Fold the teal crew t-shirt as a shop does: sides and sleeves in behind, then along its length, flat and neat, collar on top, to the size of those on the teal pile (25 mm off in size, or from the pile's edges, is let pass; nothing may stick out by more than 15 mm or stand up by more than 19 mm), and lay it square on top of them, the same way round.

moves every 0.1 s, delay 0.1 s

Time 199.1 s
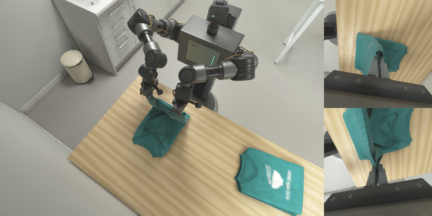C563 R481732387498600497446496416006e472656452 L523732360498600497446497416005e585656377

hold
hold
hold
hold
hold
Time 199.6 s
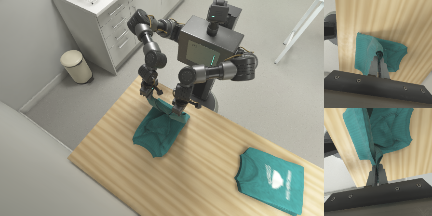C563 R481732387498600497446497416006e472656451 L523732360498600497446497416005e585657377

hold
hold
hold
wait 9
R501500501 L501500501
R501500502 L501500502 B502500500
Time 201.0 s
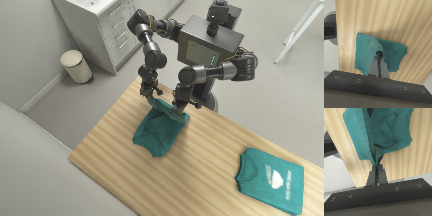C563 R481732387498600497446497416006e472656451 L522732360499600497446497416005e585657377

R502500503 L502500503 B503500500
R502500503 L502500503 B504500500
R502500504 L503500504 B505500500
R503499506 L503499505 B506500500
R504500507 L504500507 B507500500
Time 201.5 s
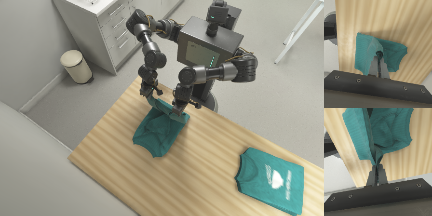C563 R481732387498600497446497416006e469655451 L522732360498600497446497416005e586656375

R505500507 L505500508 B508500500
R506500508 L506500508 B509500500
R506499509 L506500509 B510500500
R506500510 L506500510 B511500500
R507500511 L506500511 B511500500
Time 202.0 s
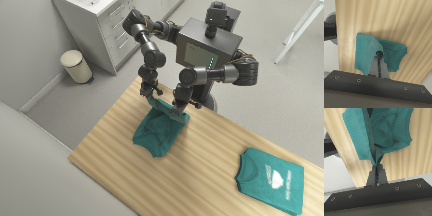C563 R481732387498600497446496416006e465655449 L522732360498600497446497416005e586655370

R507500512 L507500511 B512500499
R508499513 L508499513 B513500499
R508499513 L509499513 B514500500
R509500513 L509500514 B515500500
R509500514 L510500514 B516500500
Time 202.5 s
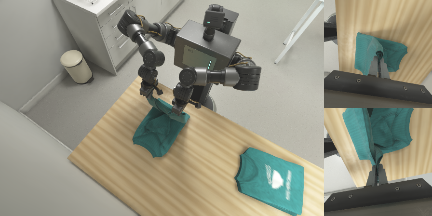C563 R481732387498600497446496416006e459654447 L522732360498600497446497416005e586654362

R510500514 L509500514 B516500500
R510500515 L509500515 B516500500
R510500516 L510500516 B517500500
R510499517 L511499516 B517500500
R510500516 L510500516e508495501 B517500500
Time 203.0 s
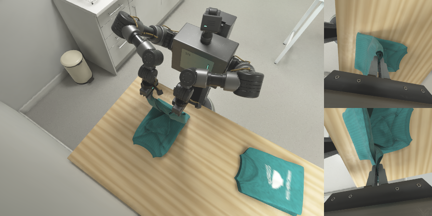C563 R481732387498600497446496416006e451653444 L522732360498600497446497416005e585654354

R510500516 L510500516 B518500500
R510500516 L511500517 B518500500
R510500516 L511500517 B518500499
R510500516 L510500516 B518500499
R511499517 L510499517 B518500500
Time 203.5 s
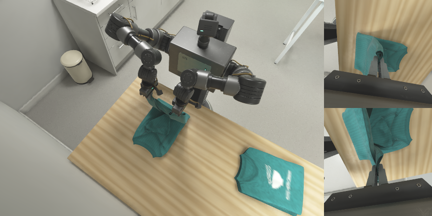C563 R481732387498600497446496416006e445652439 L522732360498600497446497416005e583652346

R511500517 L510500516 B517500500
R511500517 L511500516 B517500500
R510500516 L511499516 B518500500
R510500515e501495507 L510499516 B517500500
R509500514 L509500515 B516500500
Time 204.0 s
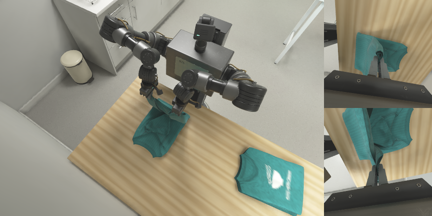C563 R481732387498600497445496416006e440651435 L522732360498600497446497416005e581651340

R510499515 L509500515 B516500500
R510499515 L510499515 B516500500
R509500514 L509500514 B515500500
R508500513 L508500513 B514500500
R508500513 L508500512 B513500500
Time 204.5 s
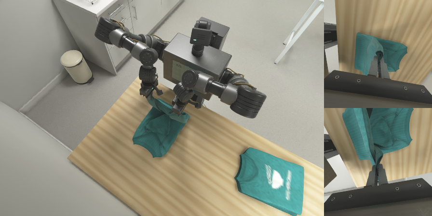C563 R481732387498600497446497416006e435649430 L522732360498600497446497416005e578650332

R507499512 L508500512e503496503 B512500500
R507500511 L508500511 B512500500
R507499510 L507500511 B511500500
R506500509 L506500509 B510500499
R505500509 L505500508 B509500499
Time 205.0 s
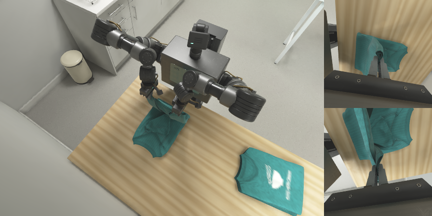C563 R481732387498600497445497416006e432648426 L522732360498600497445497416005e576649328

R505500509 L505499508 B509500500
R505500507 L504499507 B507500500
R504500505 L504500506 B506500500
R503500505 L503500505 B505500500
R503499504 L503500504 B504500500
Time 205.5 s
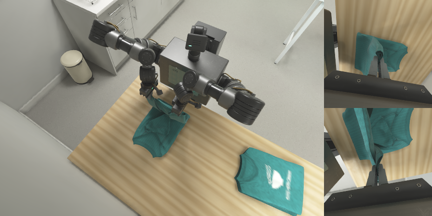C563 R481732387498600497445497416006e430648424 L522732360498600497445497416005e574648326

R502500503 L502500503 B503500500
hold
hold
hold
hold
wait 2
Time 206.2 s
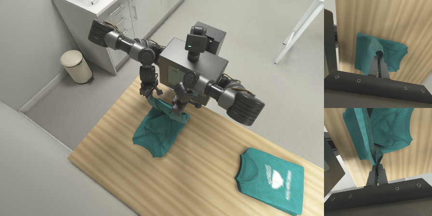C563 R481732387498600497445497416006e430648424 L522732360498600497445497416005e573648325

hold
R499502497 L500502498
R498504494501500499500 L499504495501500499500
R497508492503500498500 L497508492503500498500
R495510491504499498500 L495511490504500498500
R493514489505500497500 L493514489505500497500
R492516487506500496500 L492516487506500496500
